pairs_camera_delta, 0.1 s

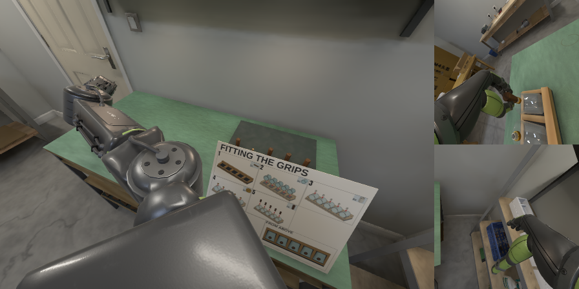R 521 120 40, 0 69 72, 91 -29 28, 96, tips 15 -12 123, 21 106 124, 4 106 125, -13 107 122, -28 104 102. L -562 -83 734, -11 79 60, 99 4 12, 12, tips 15 -30 124, 24 -59 126, 6 -56 125, -10 -43 56, -22 -42 51. Base. Head 66 46. Camera 616, 0 -69 -72

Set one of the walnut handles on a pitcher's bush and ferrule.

R: position x=+0 y=+0 z=+0 | L: position x=-2 y=+4 z=+2 grip=-12 thumb thumb_x=+2 thumb_y=-15 thumb_z=-5 index index_x=-2 index_y=+10 index_z=-3 middle middle_x=+0 middle_y=+6 middle_z=-3 ring ring_x=+0 ring_y=+1 ring_z=+0 little little_x=+1 little_y=+1 little_z=+0 | base forward=+0 left=+0 turn_left=+0.0 | head pan=-0.1 tilt=+0.0
